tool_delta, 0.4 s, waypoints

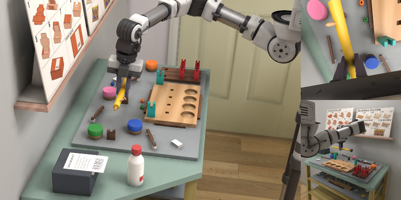R -58 830 1486, -8 100 0, 99 8 -14, 18. Base. Camera 953, 2 50 87, 100 -4 0

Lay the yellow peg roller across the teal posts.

R624593489532503499482 B500500500
